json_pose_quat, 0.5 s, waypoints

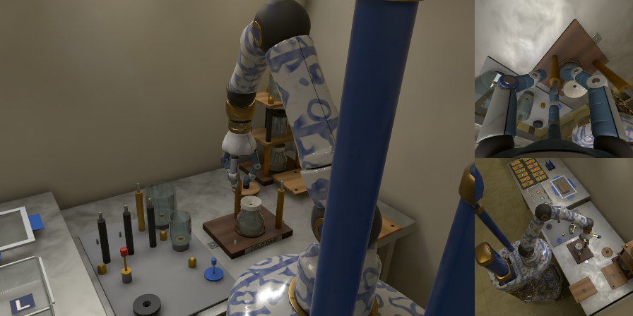R 502 -85 141, 1 -1 -100, -98 -19 -1, 30, tips 0 -23 146, 20 11 147, -20 12 146. Base. Camera -299 462 676, 75 -51 -43, -55 -84 3
{"arm": {"position": [0.502, -0.085, 0.141], "rotation": [0.001, -0.770, 0.637, -0.006], "gripper": 0.030, "thumb": [0.000, -0.023, 0.146], "index": [0.020, 0.011, 0.147], "middle": [-0.020, 0.012, 0.146]}, "base": [0.000, 0.000, 0.000]}

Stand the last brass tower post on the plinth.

{"arm": {"position": [0.506, -0.074, 0.199], "rotation": [0.000, -0.818, 0.575, -0.003]}}
